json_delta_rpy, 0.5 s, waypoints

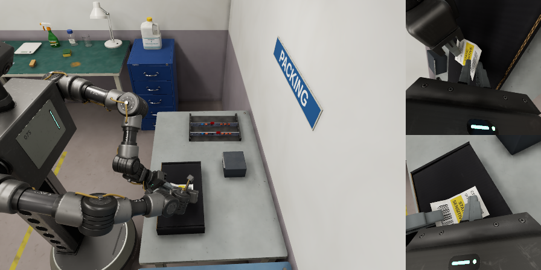R 673 17 76, 9 71 -70, 99 -13 1, 0. L 590 7 85, 70 9 -71, -70 -10 -71, 13. Base. Camera 770 -607 1086, -4 70 -71, 100 8 2

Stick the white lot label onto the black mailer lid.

{"right": {"position": {"x": -0.7, "y": -0.5, "z": -3.1}, "rotation": {"roll": -0.4, "pitch": 0.1, "yaw": 0.0}}, "left": {"position": {"x": 1.4, "y": 0.5, "z": -0.2}, "rotation": {"roll": 0.0, "pitch": 0.1, "yaw": 0.0}}, "base": {"forward": 0.1, "left": 0.0, "turn_left": 0.0}}
